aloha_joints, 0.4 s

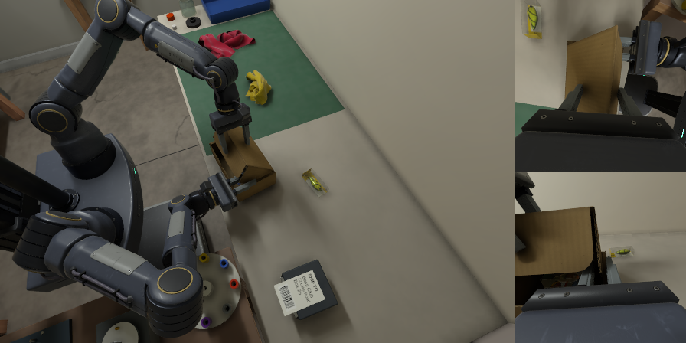R joints 36 69 34 126 -20 -77 126, 542 -132 103, 98 17 -11, 17 -99 0, 20. L joints 2 56 41 75 145 -64 -37, 533 -32 162, -5 -35 -93, -98 -16 11, 66. Torso joints 517. Base. Camera 470 -489 820, 12 46 -88, 94 -34 -4
[0.033, 0.979, 0.710, 1.304, 2.534, -1.120, -0.651, 0.60, 0.634, 1.206, 0.592, 2.194, -0.349, -1.343, 2.204, 0.18, 0.517, 0.000, 0.000, 0.000]

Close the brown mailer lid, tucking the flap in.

[0.037, 0.981, 0.710, 1.308, 2.532, -1.112, -0.652, 0.57, 0.660, 1.195, 0.582, 2.255, -0.369, -1.382, 2.193, 0.18, 0.517, 0.000, 0.000, 0.000]
